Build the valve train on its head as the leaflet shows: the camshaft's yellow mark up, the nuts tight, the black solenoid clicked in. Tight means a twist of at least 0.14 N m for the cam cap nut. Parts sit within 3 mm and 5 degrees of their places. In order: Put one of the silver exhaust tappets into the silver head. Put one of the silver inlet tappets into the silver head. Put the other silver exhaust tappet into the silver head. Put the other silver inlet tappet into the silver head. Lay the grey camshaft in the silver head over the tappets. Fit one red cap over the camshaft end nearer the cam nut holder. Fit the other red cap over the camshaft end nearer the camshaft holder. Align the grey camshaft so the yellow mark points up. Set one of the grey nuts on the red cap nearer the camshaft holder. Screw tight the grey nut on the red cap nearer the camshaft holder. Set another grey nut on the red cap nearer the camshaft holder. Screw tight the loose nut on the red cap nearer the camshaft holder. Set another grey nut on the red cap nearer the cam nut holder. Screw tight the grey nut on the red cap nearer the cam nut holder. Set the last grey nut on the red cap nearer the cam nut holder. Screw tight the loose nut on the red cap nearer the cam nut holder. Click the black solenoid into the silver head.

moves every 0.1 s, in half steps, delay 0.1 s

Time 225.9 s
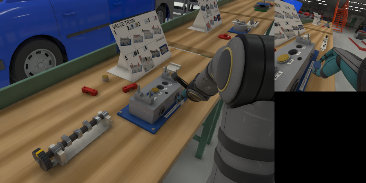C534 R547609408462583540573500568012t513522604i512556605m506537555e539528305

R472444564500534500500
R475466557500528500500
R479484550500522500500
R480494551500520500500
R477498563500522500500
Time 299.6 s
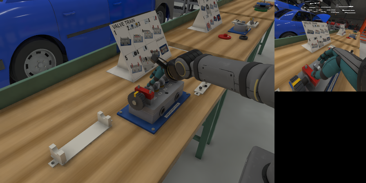C534 R517590406444580520528495596038t513514604i518564606m504564605e578541305

R507486527499454488500
R507490527497460490500
R506496525499464491500
R506498525500464490500
R507498527499460488500
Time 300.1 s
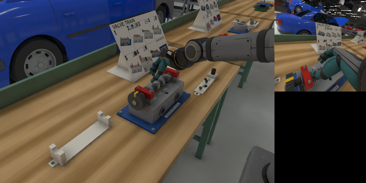C534 R518588410448585503497495600038t513514604i518564606m504564605e590528323

R509496530499458488500
R508492529500458490500
R506492525500462493500
R506498523500466493500
R505504521499466491500
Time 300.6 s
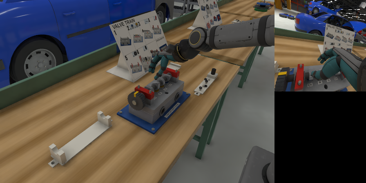C534 R520588415456589489469496595038t513514604i518564605m504564605e596526336

R503510518499462488500
R500514514499456488500
R499520513499454488500
R500522510499452488500
R497524507499454488500
